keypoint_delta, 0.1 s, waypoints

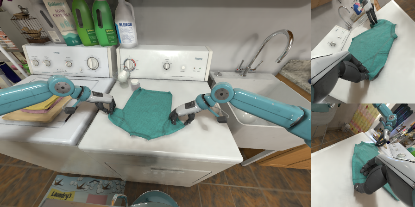R 119 425 282, -5 100 0, -99 -5 12, 36, tips 15 21 124, 21 72 125, 4 73 125. L -235 413 340, 0 100 0, -86 0 -51, 0, tips 13 -41 125, 22 -50 125, 6 -49 124. Base. Camera 1356, 0 72 70, 100 0 0

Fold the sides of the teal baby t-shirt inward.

R501501500491499501508500499t500505501i500495500m500495500 L501500500499501500499501500t507466482i496524488m499510494 B500500500
